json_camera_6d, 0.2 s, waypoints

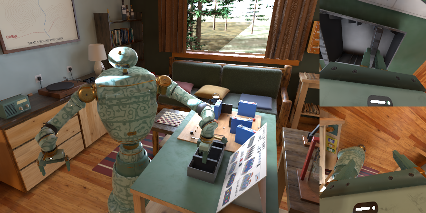R -539 335 1112, -1 87 49, -97 12 -23, 110. L 239 280 1123, 1 91 41, -44 38 -81, 15. Base. Camera 802, -2 -91 -41
{"right": {"position": [-0.539, 0.335, 1.112], "rotation": [0.262, 0.475, -0.840, -0.965, 0.123, -0.231], "gripper": 0.110}, "left": {"position": [0.239, 0.280, 1.123], "rotation": [0.897, 0.172, -0.408, -0.443, 0.377, -0.813], "gripper": 0.015}, "base": [0.000, 0.000, 0.000]}

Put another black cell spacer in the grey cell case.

{"right": {"position": [-0.539, 0.335, 1.112], "rotation": [0.262, 0.475, -0.840, -0.965, 0.122, -0.231], "gripper": 0.110}, "left": {"position": [0.239, 0.280, 1.123], "rotation": [0.896, 0.173, -0.408, -0.443, 0.377, -0.813], "gripper": 0.025}, "base": [0.000, 0.000, 0.000]}
